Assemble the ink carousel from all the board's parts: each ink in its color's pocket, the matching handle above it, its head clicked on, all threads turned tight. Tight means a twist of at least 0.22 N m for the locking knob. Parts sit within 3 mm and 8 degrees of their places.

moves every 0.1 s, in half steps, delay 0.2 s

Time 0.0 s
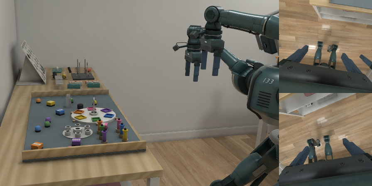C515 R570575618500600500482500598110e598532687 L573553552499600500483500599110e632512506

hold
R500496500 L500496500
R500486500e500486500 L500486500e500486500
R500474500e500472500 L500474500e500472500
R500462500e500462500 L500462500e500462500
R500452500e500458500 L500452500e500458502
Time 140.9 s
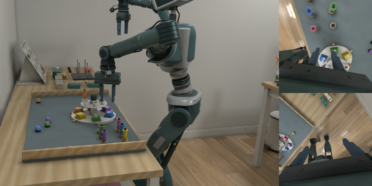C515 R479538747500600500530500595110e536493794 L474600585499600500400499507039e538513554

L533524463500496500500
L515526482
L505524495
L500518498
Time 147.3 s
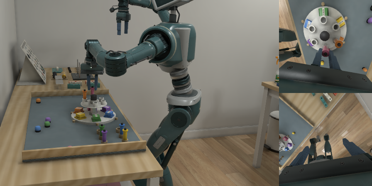C515 R479538747500600500530500595110e537493794 L448598631499600500400499501022e481552564

L500510500
hold
L500502500
hold
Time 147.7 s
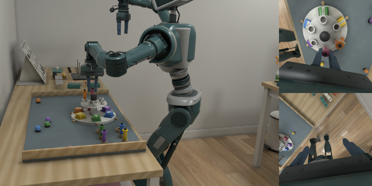C515 R479538747500600500530500595110e537493794 L448599631499600500400499501022e481552564

hold
L500502500500500498511
hold
L500502500500500500500
L500500500
L500492500
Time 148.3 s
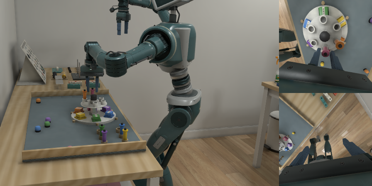C515 R479538747500600500530500595110e537493794 L448600631500600500400500501033e481552564

L500476500
L501458494500498500500
L503442484
L509450459500496500503
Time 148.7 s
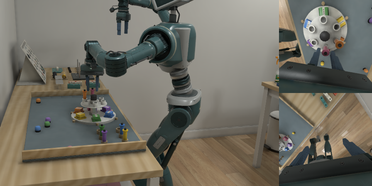C515 R479538747500600500530500595110e537493794 L448596631500600500400500501033e481551564

L519480426500496500500
L525504403500494500504
L526514397500494500500
L526518397500494500500e609416468
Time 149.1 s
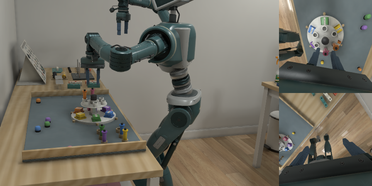C515 R479538747500600500530500595110e536493794 L451589619499600500400499498037e495539555

L526520397500492500500e602424483
L526518397500492500503
L526520395498492500500
L524520397500492500500
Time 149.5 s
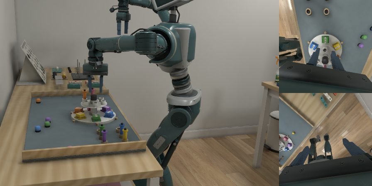C515 R479538747500600500530500595110e537494794 L456592599499600500400499493037e513525551

L524520395500494500500
L526522397500494500500
L526526397498494500500e540490505
L522528408498496500500
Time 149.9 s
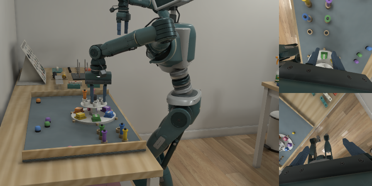C515 R479538747500600500530500595110e537494794 L462597576499600500401499488040e528514553

L519532428500496500500
L512532453
L506532479
L501526494
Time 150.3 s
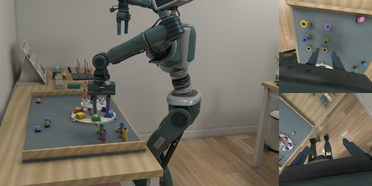C515 R479538747500600500530500595110e537494794 L468604555499600500401499484040e534514553

L500516500498500500500
L500508500
hold
hold
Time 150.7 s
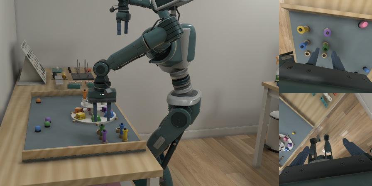C515 R479538747500600500530500595110e537494794 L468609554499600500401499484040e533514553

hold
L500514502
L500528502
L500532502
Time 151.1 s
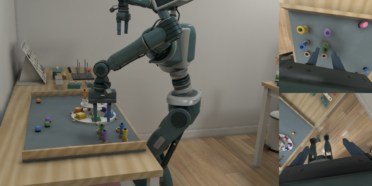C515 R479538747500600500530500595110e537494794 L468610554499600499401499484040e532515553

L500530500
L500522498
L500514498
L500506500
